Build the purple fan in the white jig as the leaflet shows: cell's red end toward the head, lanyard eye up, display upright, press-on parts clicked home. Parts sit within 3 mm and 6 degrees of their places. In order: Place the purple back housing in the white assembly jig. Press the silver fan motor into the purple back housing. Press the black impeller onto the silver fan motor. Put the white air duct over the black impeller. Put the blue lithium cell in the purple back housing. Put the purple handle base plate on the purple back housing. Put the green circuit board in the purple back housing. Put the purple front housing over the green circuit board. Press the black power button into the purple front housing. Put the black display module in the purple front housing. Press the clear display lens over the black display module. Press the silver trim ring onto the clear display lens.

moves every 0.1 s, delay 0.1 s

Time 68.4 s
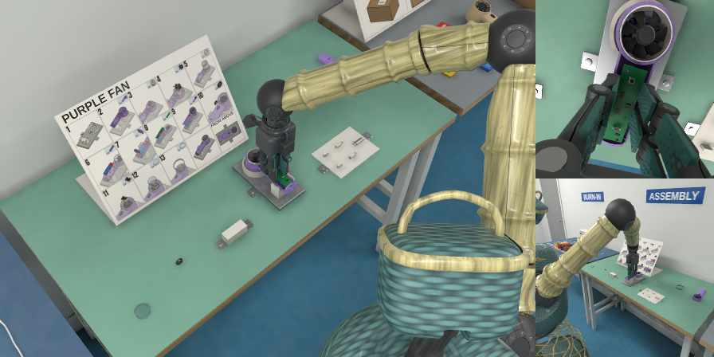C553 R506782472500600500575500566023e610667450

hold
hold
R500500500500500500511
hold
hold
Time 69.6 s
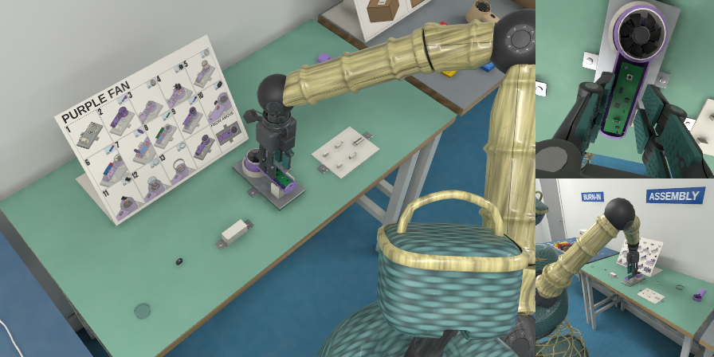C553 R506777472500600500576500565036e612666449

R515496534500526500500e504497496
R516501536500529500503e501498498
R517503537500530499500e499498499
R518503537500530499504
R517504537500530500500
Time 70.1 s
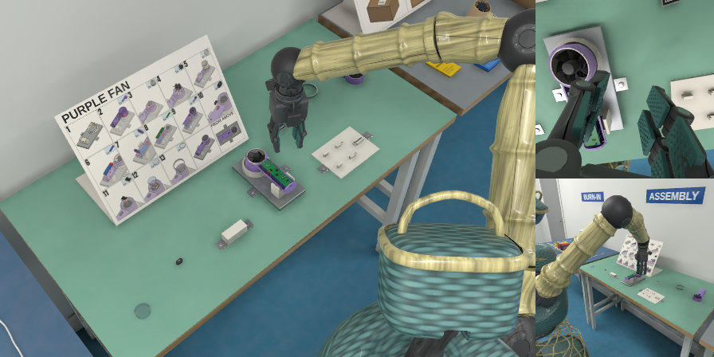C553 R514774490500600500598500521045e614665447

R517503537500530500504
R517503537501530500500e495502502
R518503538501530500504
R518504537500530500500
R517504537500530499503
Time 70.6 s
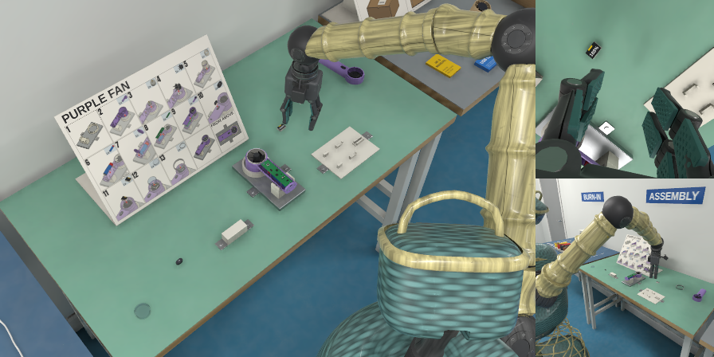C553 R523776511499600500593500464057e612665448

R516504537500530499500e488505505
R517503537501530500504e490507507
R518503537501530500500e489507507
R517503537501530499504e487508508
R517504537500530499500
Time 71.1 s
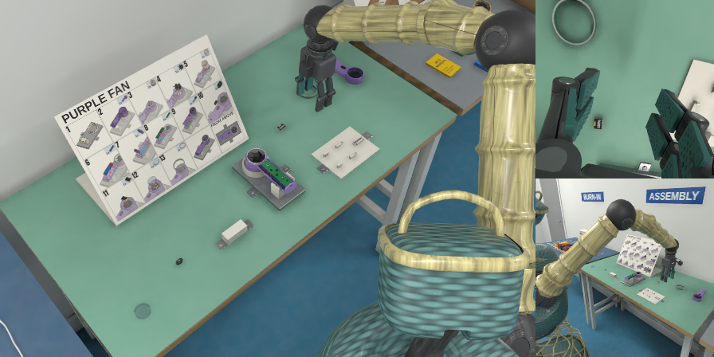C553 R533777532499600499557500418065e606668451

R518504538500530500503
R518504538501530500500
R517503537501530500504
R517503537501530499500e488518513
R518504538501530499504
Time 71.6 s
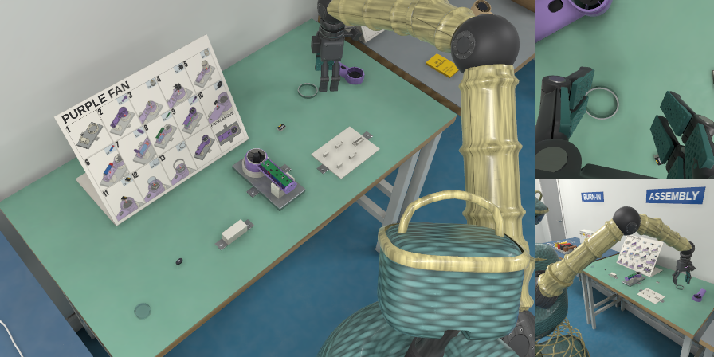C553 R542779553500600499503499400076e598675457

R518505538500530500500
R517504537500530500503
R517503536501530500500
R516504534501528500500
R512508524501519499500
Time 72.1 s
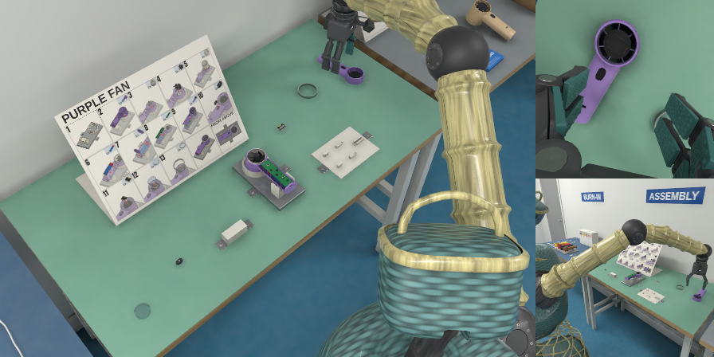C553 R552781574500600499447499415084e591689466

R506512513501510499500
R501507504501504500500
R500501500
hold
R500500500
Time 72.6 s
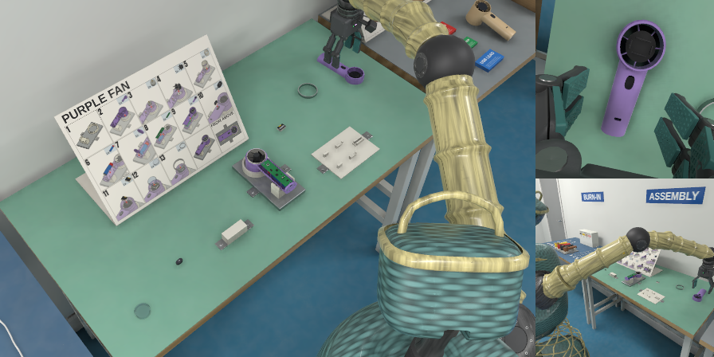C553 R555785581500600500431500427084e588697470

R500501500500500500477
R500508499e503503502
R499515498500499500472e503504503
R499517498e501504503
R499514498e500504502
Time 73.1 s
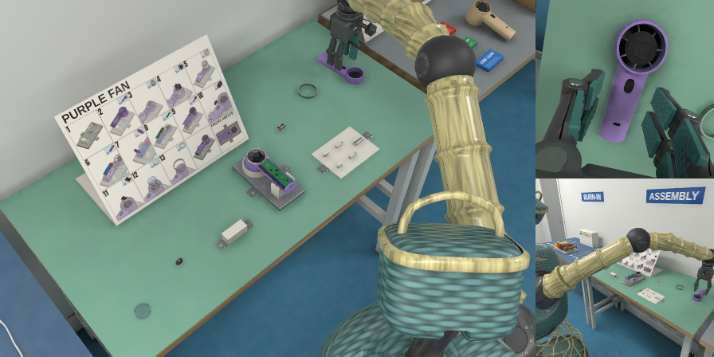C553 R555789581500600500432500427053e589698470

R499511499
R500508500
R500505500
hold
hold
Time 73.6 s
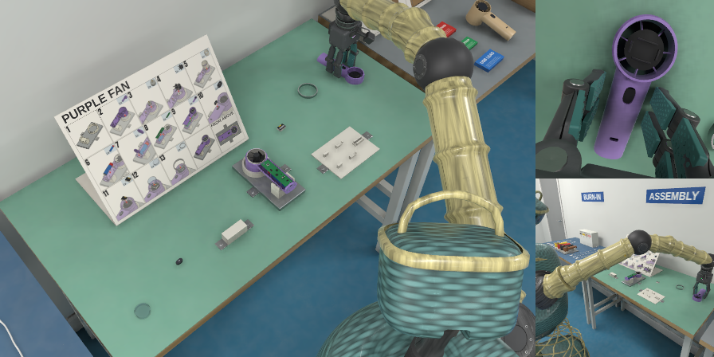C553 R555795581500600500432500427053e589700471

R499499499500500500488
hold
hold
hold
R500499500500500500489
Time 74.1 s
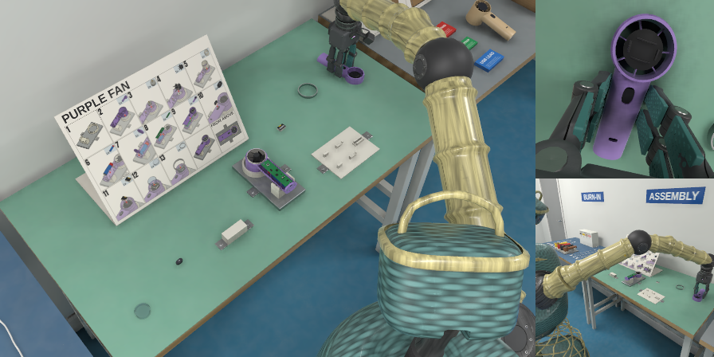C553 R555795581500600500432500427041e589700471

hold
hold
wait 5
R500499499
hold
R500499499
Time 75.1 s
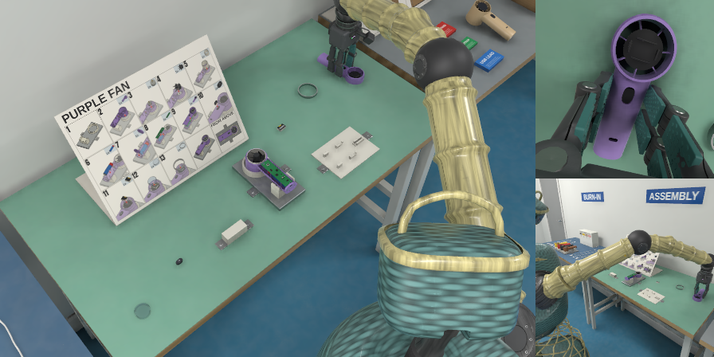C553 R555795581500600500432499427037e589700471

hold
hold
R498489496500497500500
R495480490500492500500
R489479479501483500500
R484486468500475499500
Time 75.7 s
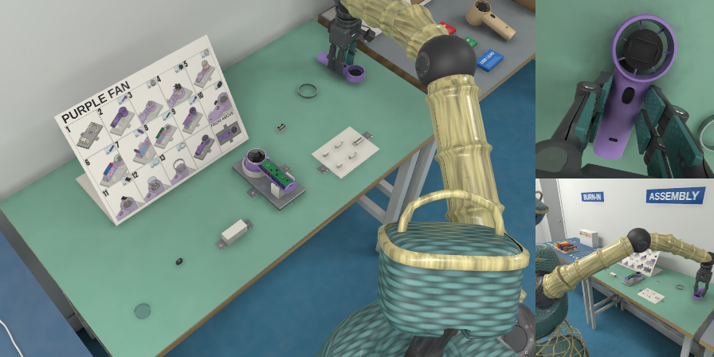C553 R554791579500600500436500423037e590696470

R481490464500471499500e511471484
R481491463500470500500
R482492463499470501500
R481492463499470500500
R480492463499470500500
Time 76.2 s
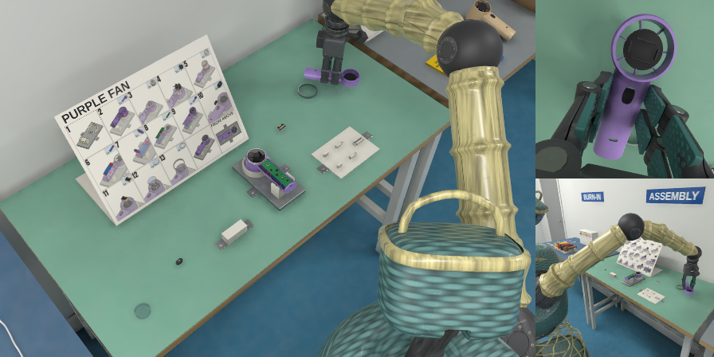C553 R545785560500600501485501401037e595680460

R481491463499469500500e514485488
R482491463499470500500e516487490
R482493463499470500500e514488490
R481492463500470500500e513489490
R480492463500470500500
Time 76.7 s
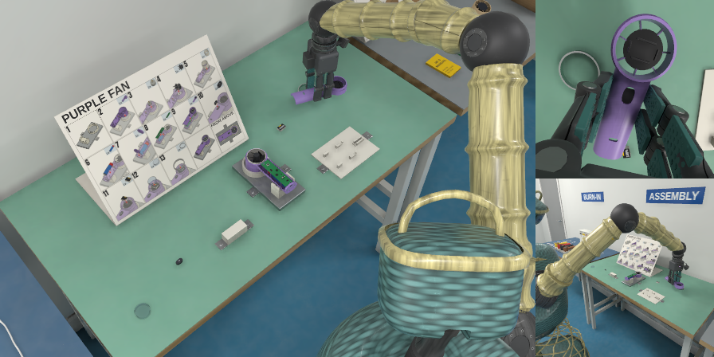C553 R535781539500600500542500409037e602671453

R481492463499470500500
R482492464499470500500
R482492464499470500500e513495495
R481492463499470500500e513497497
R481492463500470500500e510497497
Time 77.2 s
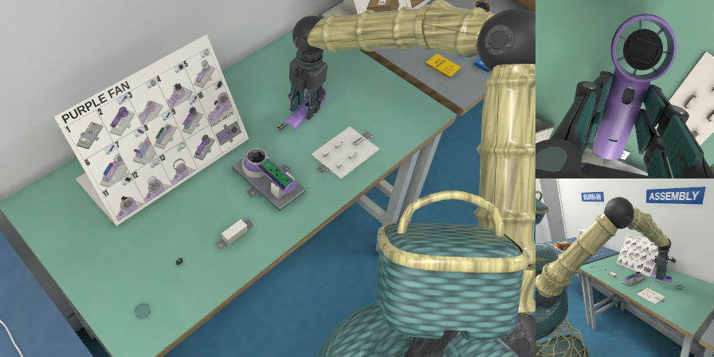C553 R525777519500600500585500448037e608666449

R481492463500470500500
R482492463499469500500
R482493463499469500500
R481493463499470500500e506501500
R481492463500470500500e505502502
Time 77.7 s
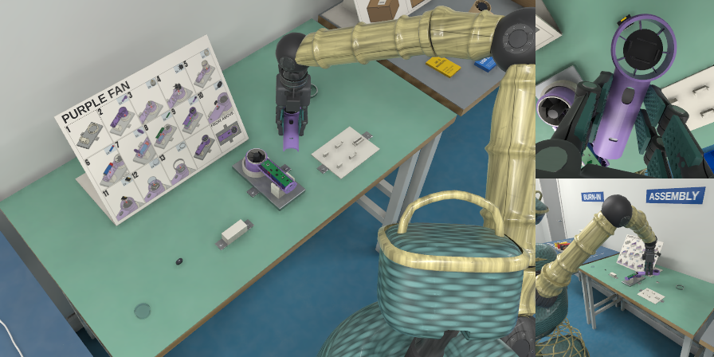C553 R515773498500600500600500504037e612664447

R482492464500470501500
R483494465499471500500
R484502468499474500500
R486511474499479500500e496508508
R492517485499488500500e496509509
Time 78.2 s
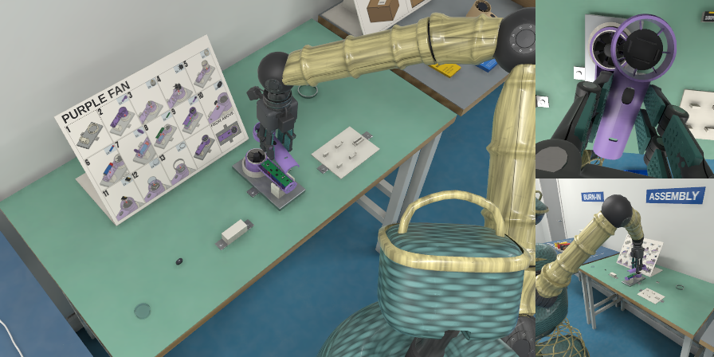C553 R506770478500600501582499557037e612664447

R497517495500495501500e496507507
R499511498
R500504499500500500500
hold
hold
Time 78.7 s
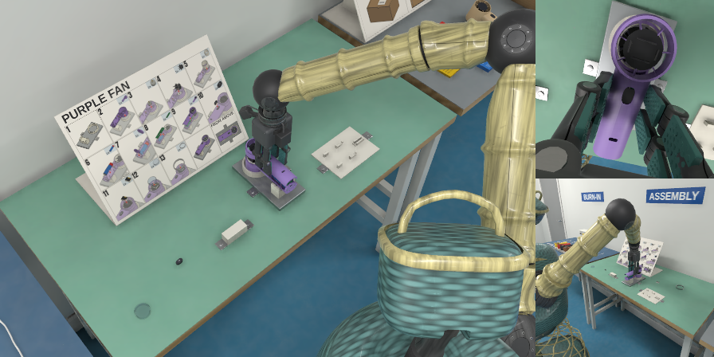C553 R504777474500600500575500566037e610667450

R498503501496500496500
R497507502493500493500
R497508502494500494500
R500506501498500498500
R502501499
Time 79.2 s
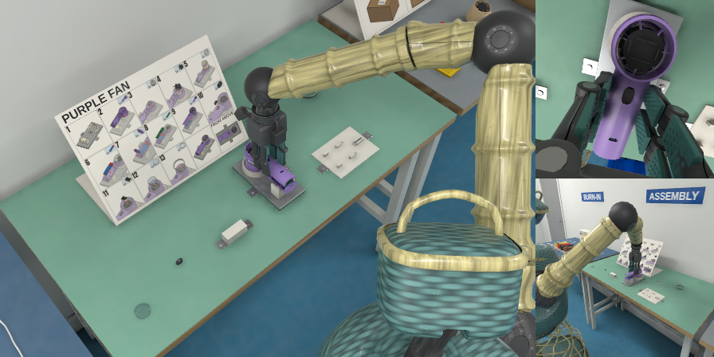C553 R502779475507599493575499566037e605670453

R502500498
R501500498
hold
R501502499502500501500
R501503498503500503500
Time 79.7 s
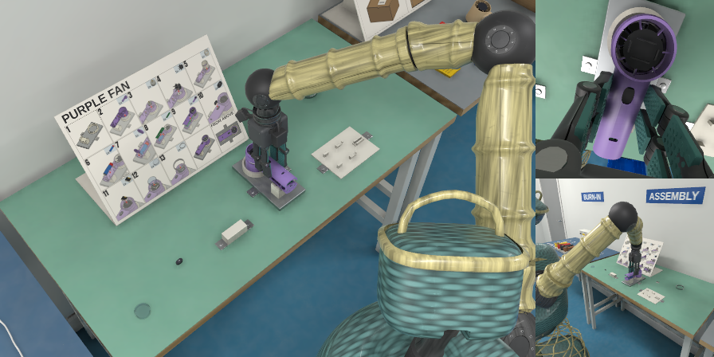C553 R503780474507600493575499566037e605670453

R501503498503500503500
R501503499502500502500
R500503499502500501500
R500502500
R500502500500500500500
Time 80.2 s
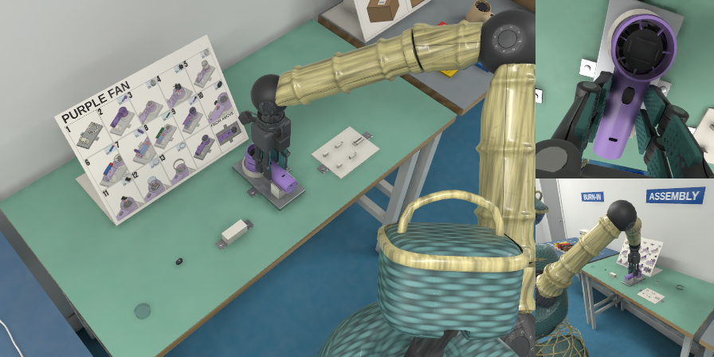C553 R504781474502600499575500566037e607668451

R500502500501500500500e502503502
R500502500e501503502
Re499501501
hold
hold
R500504500
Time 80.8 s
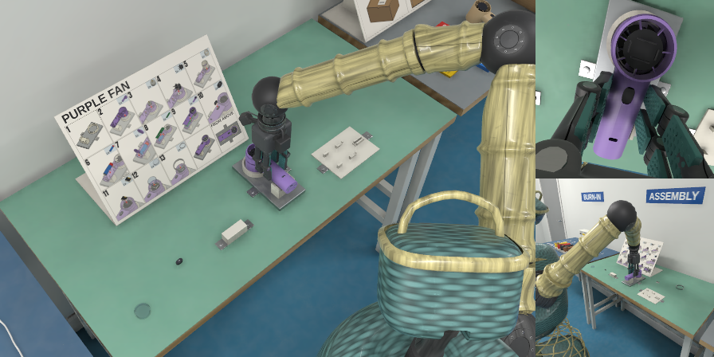C553 R504782474501600500575499566037e608669451

R500506500
R500509500
R500510500
R500511500
R500511500499501499504
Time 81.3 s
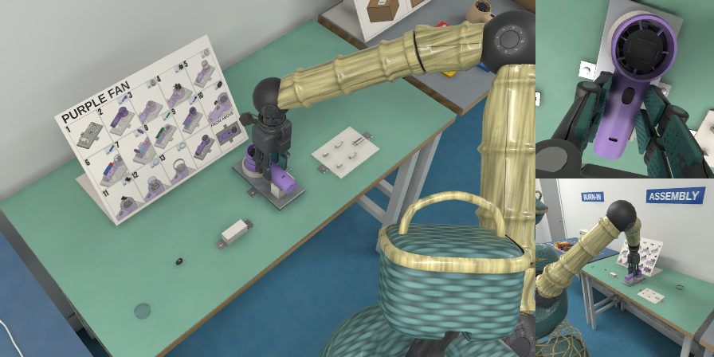C553 R504782474500600501575499567037e608669452

hold
hold
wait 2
R500505500
R500501500
R500500500499500499500
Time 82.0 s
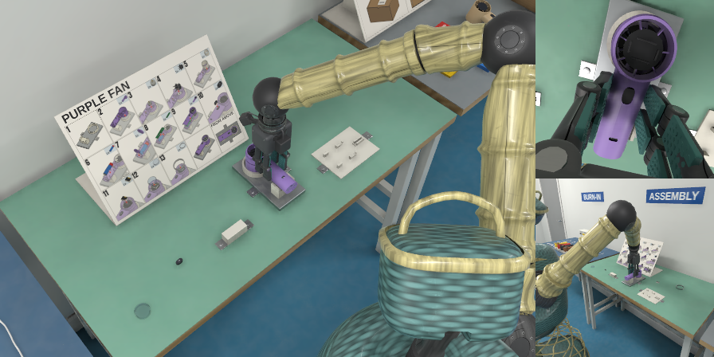C553 R504782474500600500575500566037e608669451

R500500500499500499513
hold
hold
hold
hold
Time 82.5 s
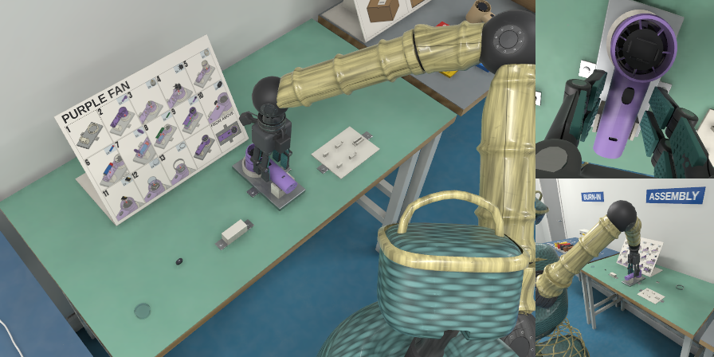C553 R504782474501600499575500566050e608669451

hold
R500487500
R499475498501499500500
R493471492501494502500e508493493
R486475485502487504503e506498497
R479488478503480505500e501501501
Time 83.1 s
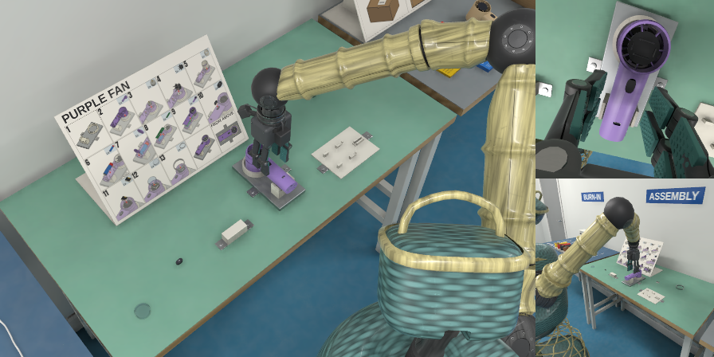C553 R502773472500600500572500569050e610666449

R472499471503475507500e495505505
R469506468503473508500e493508508
R470508467503472508500e492511511
R470508467503472509500e492514513
R469508467502473509503e490517515
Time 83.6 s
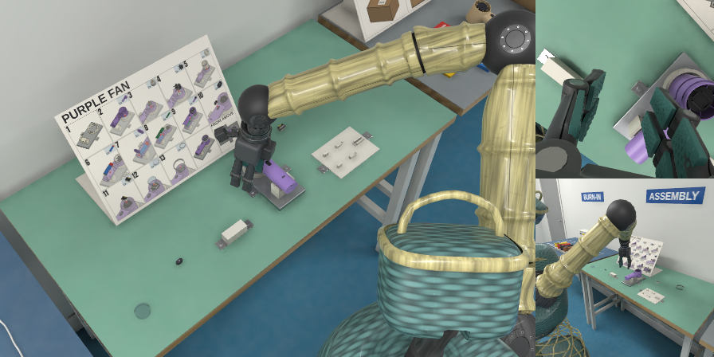C553 R488772457486599503533502594053e607669451

R469508467500472509500e489521517
R469508467499472509503e488524519
R469508467499472509500e486529522
R470508467498472509500e484532523
R470509467497473509500e482536523
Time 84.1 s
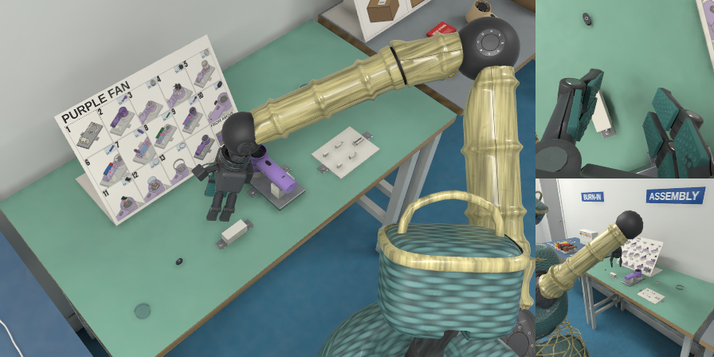C553 R471776439472596492481502598057e600680460

R470509467496473509500
R471508468496473509500
R472508469496475508503
R479510478497483506500e479532513
R487512486498491503500e486522508
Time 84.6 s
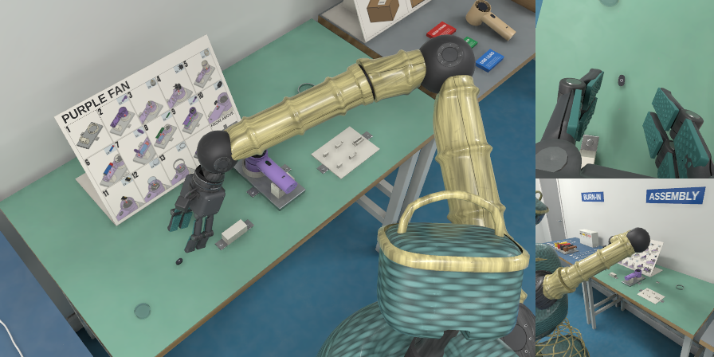C553 R456780421467590471435501576059e587699471

R495508494499497502500e493510503
R499503498e499503501
R500500499500500500500e500501501
hold
hold
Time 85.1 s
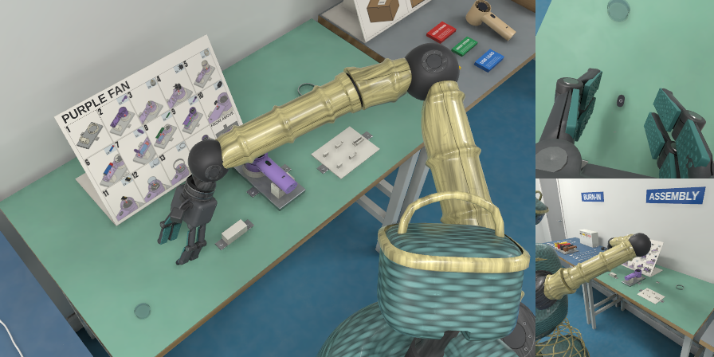C553 R452784417467588467429500570060e583704473

hold
hold
hold
R500500500
R500501501
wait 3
R497508496500498500473
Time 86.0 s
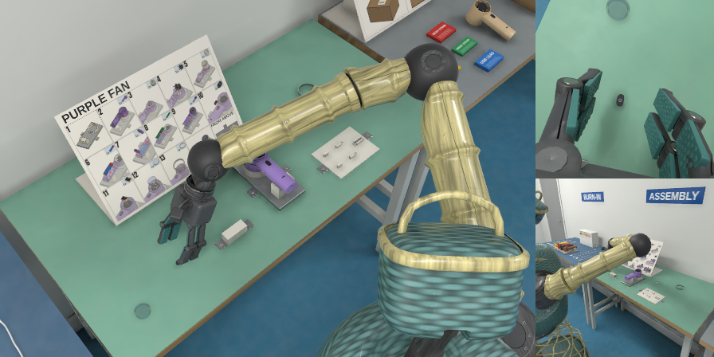C553 R452784417467588466429500570060e583705473

R494515494500497500465
R493516494500497500500
R495512494500498500478
R497510495
R497509497
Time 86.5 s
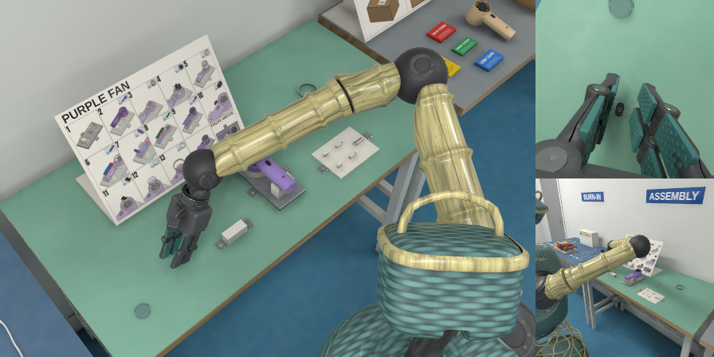C553 R450790415469588465426501567024e578708473

R498505498
R499502499
hold
R500500500500500500488
hold
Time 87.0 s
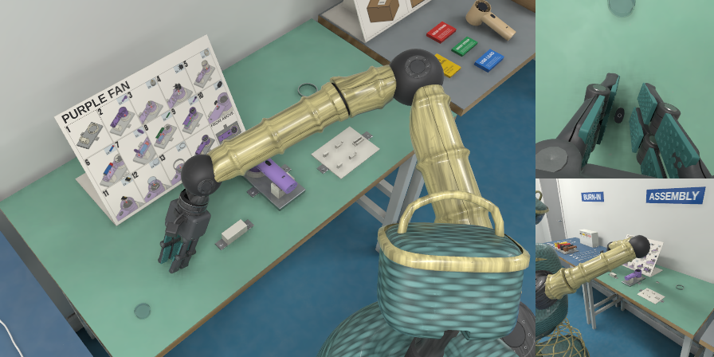C553 R449793414469588465426500567024e577708473

hold
hold
R500500499500500500494
hold
hold
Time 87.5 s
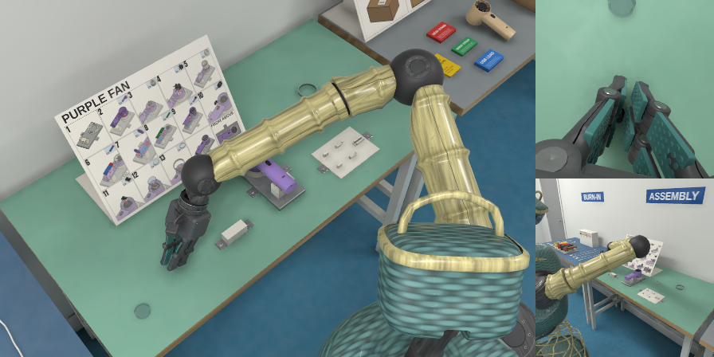C553 R449793414469588465426501567009e577708473

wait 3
R502488503500502500500e507495499
R506478508500506500500e516487498
R517477520500516500500e531475495
R526482532500525500500e543466491
R531485539500529500500e547462486
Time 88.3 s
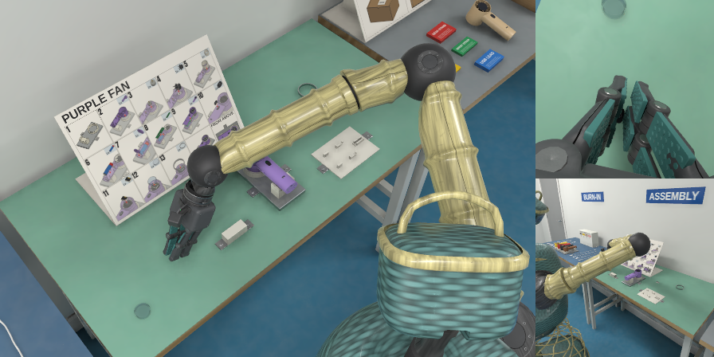C553 R453786418465588469435501576009e584702472

R532486540500530500500e543459480
R532486540500530500500e539459476
R533486541500531499500e535459473
R534487542500532499500e529459470
R533487541501531499500e524460467
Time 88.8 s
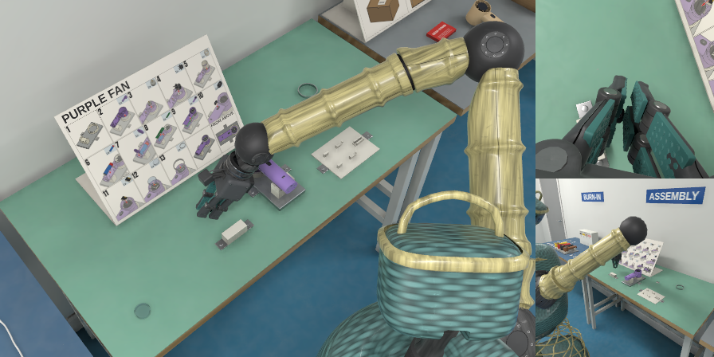C553 R468779439453588490481501598009e608681461

R532486540501531499500e518462466
R533486541500531499500e513465465
R533487541500531499500e508467466
R532488540501531499500e503471468
R530491538501529498500e498475472
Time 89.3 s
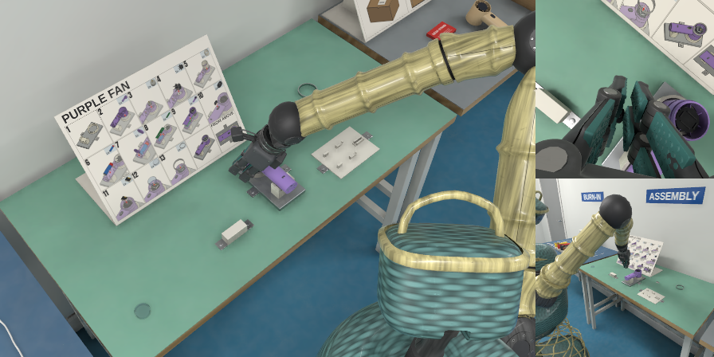C553 R488771464457588520545502589009e619662444

R526496533500525498500e493480477
R517505522501517499500e489487486
R507512509501508499500
R501510503
hold
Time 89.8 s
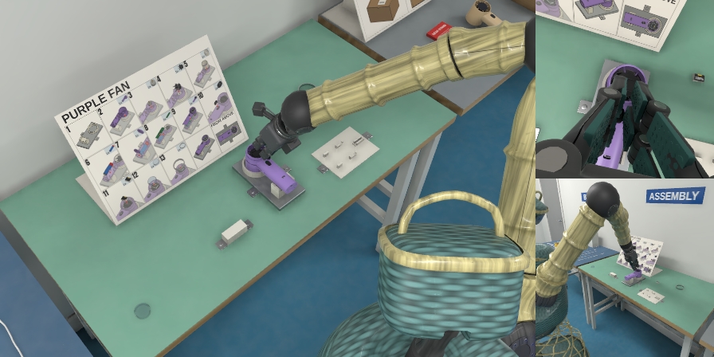C553 R500771478468588535575501566009e617655435

R500500499
hold
hold
R500506499
R500511499
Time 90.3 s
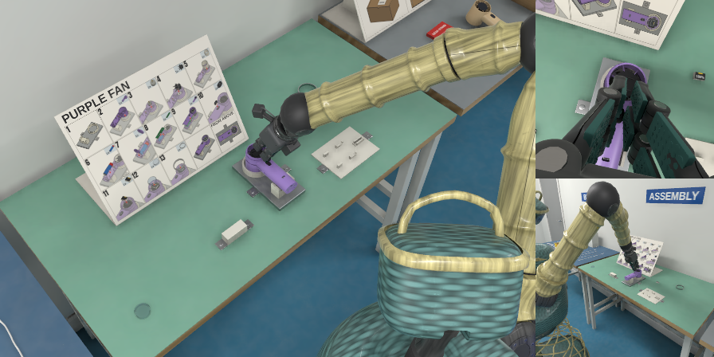C553 R500772479469588535575500566009e616654435

R500512499
R500509500
R500504500
hold
hold
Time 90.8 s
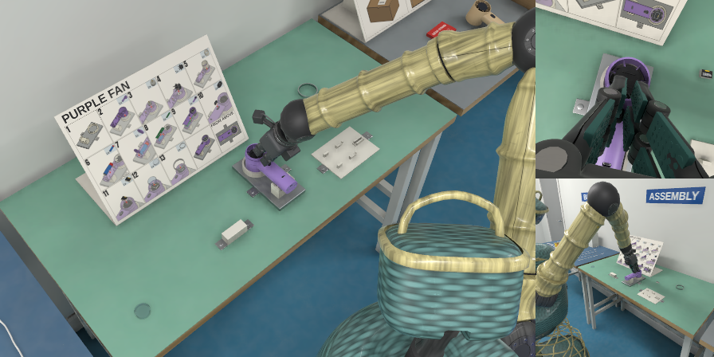C553 R500776478469588535575500566009e613654435

R500504500
R500507500
R500509500
R500511500
hold
hold
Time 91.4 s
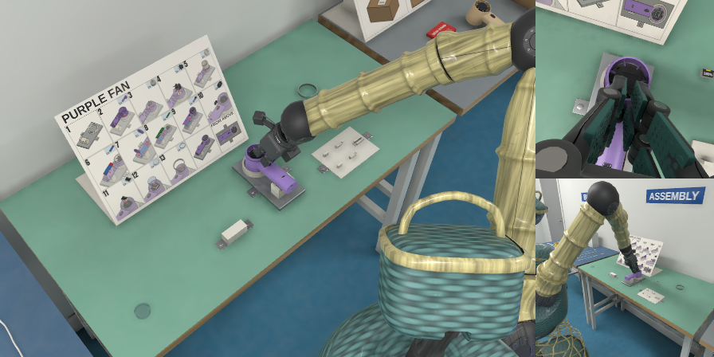C553 R500777478468588535575500566009e612654435

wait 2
R500506501
R500502501e501502503
R500499500e502502502
R500497500
R499496500
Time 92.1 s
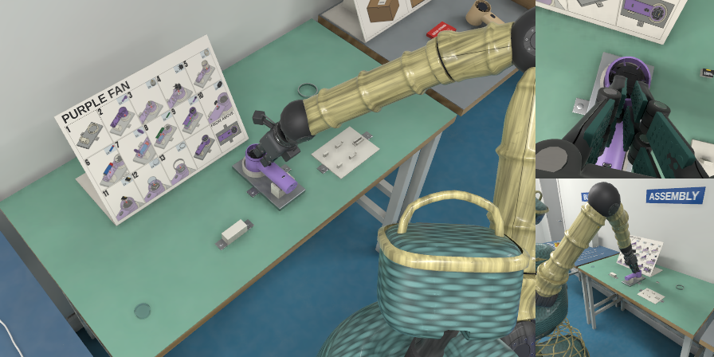C553 R500777478469588535575500566009e613654436

R499496500
hold
hold
hold
R500500500
R500502500
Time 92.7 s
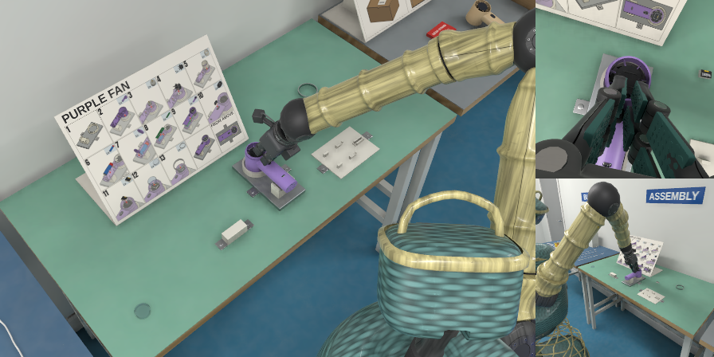C553 R500776478469588535575500566009e614654436

hold
R500500499500500500508
hold
hold
hold
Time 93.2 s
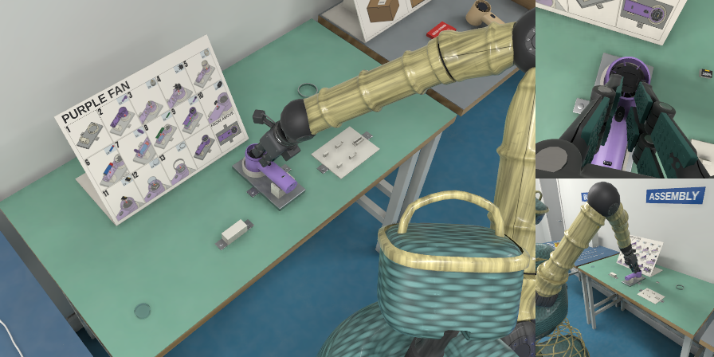C553 R500776478469588535575500566017e613654436

hold
hold
R500499500
hold
hold
R499500500500500500489
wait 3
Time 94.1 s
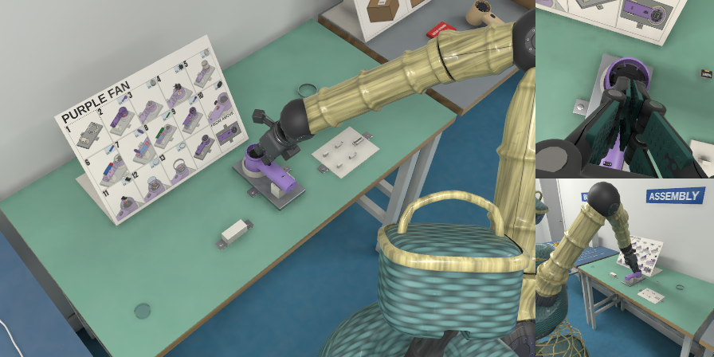C553 R500776478469588535575500566002e613654436

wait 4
R500490501500502500505
R501480504500505500510
R501478511501513500500e495489486
R502485518502521500508e478485482
R501494522502526500500e464484481
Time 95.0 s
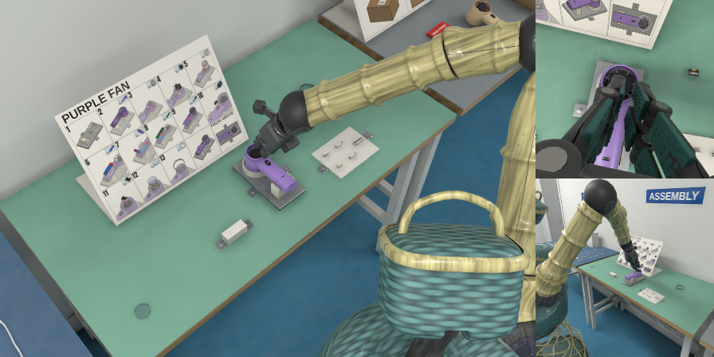C553 R501769481472588538581500558012e613652432

R502500523502528500508e457487482
R503504525502529500500e454492485
R503506525502529500509e454496488
R503506524503529500500e454500492
R503505524503529499508
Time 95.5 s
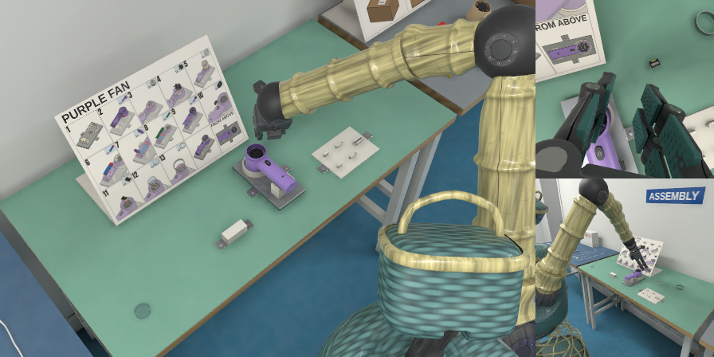C553 R502769494495587550600500510038e592646424

R503505524502529499500
R503506524502528499509e461512503
R505508525503528499500e463516508
R506512526503527499504
R508519526502523499500
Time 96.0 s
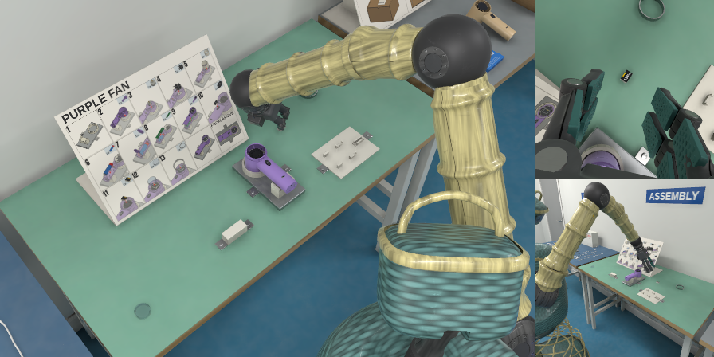C553 R504772508524584548590500456055e570652425

R510524524501517499500
R510522517501509500500
R509517510e497510511
R505508504
hold
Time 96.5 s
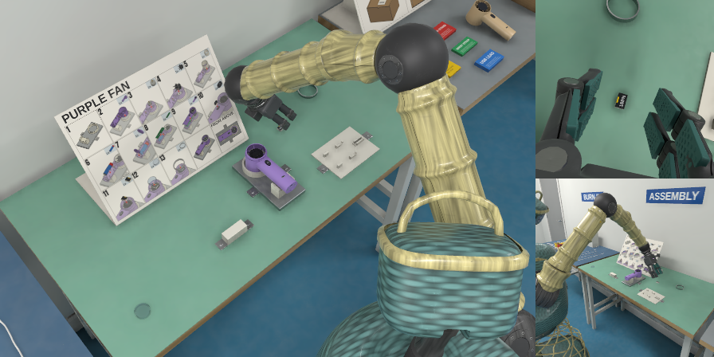C553 R508783518537583542575500434060e560661432

hold
hold
R503507503500501500477
R506514505500501500469
R506515506
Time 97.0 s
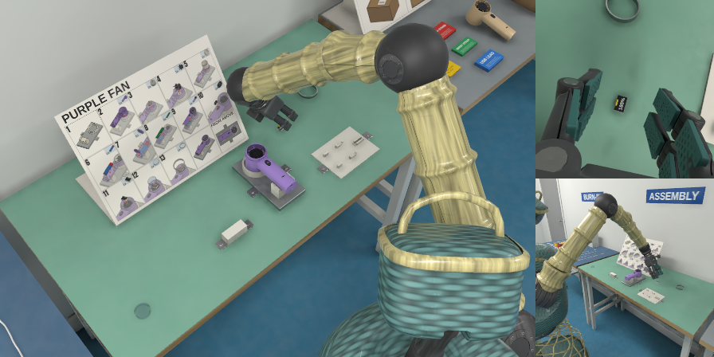C553 R509785519537583542575500434059e560662433

R505510504
R504508503
R503508504
R502505503
hold
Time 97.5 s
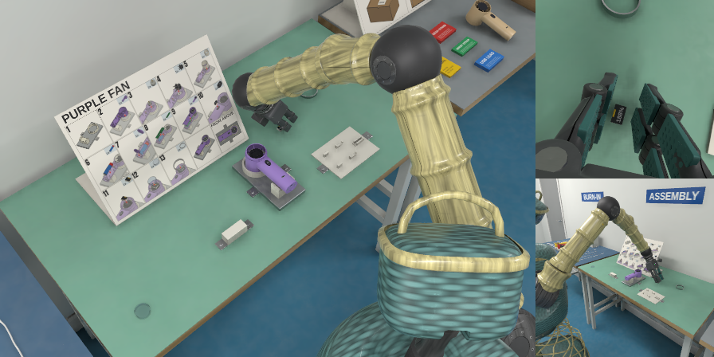C553 R512791522537583542575500434029e558665436

R500499499500501500500
R500499499500501500488e502501502
R500500500
R500500500
hold
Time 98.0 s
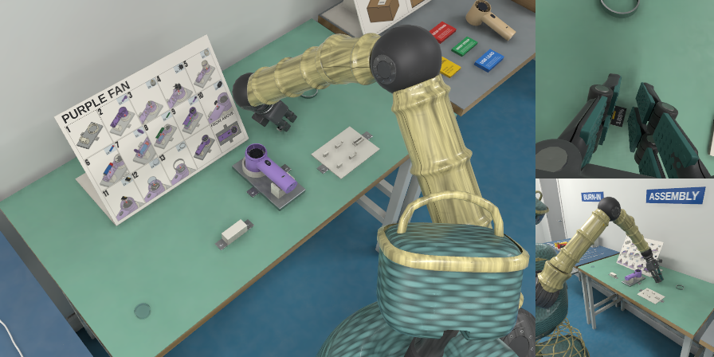C553 R512792522537583542574500433016e559665437

R499500500500500500492
hold
hold
hold
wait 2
R500489499
